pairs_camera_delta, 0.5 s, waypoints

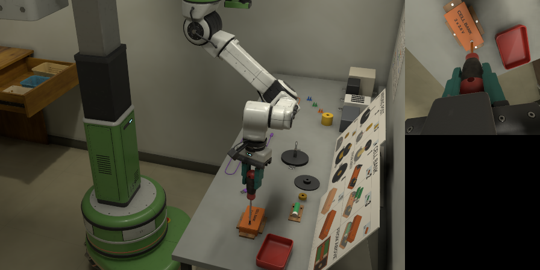R 150 142 1372, -1 88 47, 80 29 -53, 31. Base. Camera 1008, -1 -87 -50

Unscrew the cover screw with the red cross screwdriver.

position x=+0 y=-7 z=-4 rotation rx=+0.1 ry=+10.0 rz=+5.8 grip=-10 | base forward=+0 left=+0 turn_left=+0.0
